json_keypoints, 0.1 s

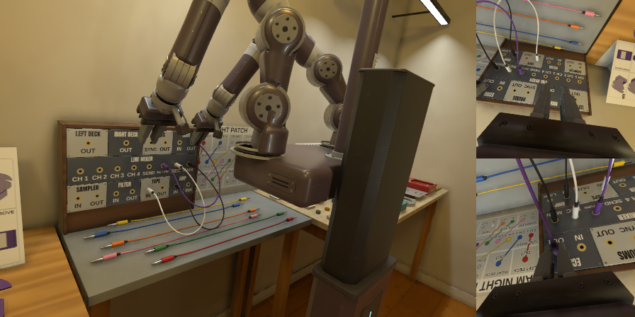R 471 94 296, 63 0 -77, 0 100 0, 12. L 314 348 333, 64 0 -77, 1 100 1, 21. Base. Camera -372 647 456, 72 -66 -21, -65 -75 12
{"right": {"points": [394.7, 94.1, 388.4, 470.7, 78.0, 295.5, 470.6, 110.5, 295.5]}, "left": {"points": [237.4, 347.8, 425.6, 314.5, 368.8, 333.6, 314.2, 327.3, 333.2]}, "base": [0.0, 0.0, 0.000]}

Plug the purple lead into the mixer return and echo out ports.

{"right": {"points": [395.8, 95.1, 388.8, 472.8, 74.3, 296.6, 472.6, 116.7, 296.7]}, "left": {"points": [237.9, 347.8, 425.4, 314.8, 368.8, 333.4, 314.5, 327.3, 333.0]}}
